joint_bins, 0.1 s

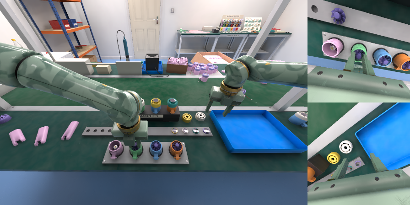R joints 128 50 -119 95 -104 92 -147, 568 -298 94, -1 0 -100, -34 -94 0, 66. L joints 131 22 -120 122 120 -72 112, 422 75 63, -1 0 -100, 0 -100 0, 22. Torso joints 169. Base. Head 0 42. Camera 231 0 456, 74 0 -67, 0 -100 0

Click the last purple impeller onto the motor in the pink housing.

128 128 128 128 128 128 128 154 131 129 130 128 133 126 127 52 128 128 128 128 128 128
